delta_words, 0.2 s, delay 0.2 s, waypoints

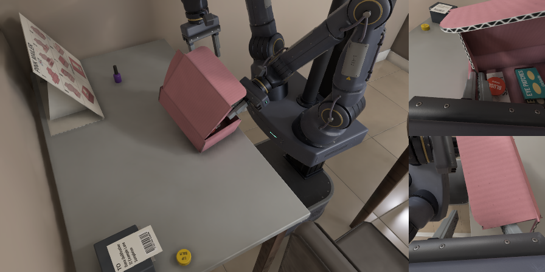R 12 552 849, 21 97 -13, -86 12 -49, 70. L 87 672 710, -74 48 -48, -58 -7 81, 4. Base. Camera 800, 1 74 67, 100 -1 0

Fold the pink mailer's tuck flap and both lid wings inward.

R right 17 down 20 near 31 tipaway 3 ccw 1 tipright 1 L left 3 down 4 away 1 cw 1 tipright 2 close 4 B500500500
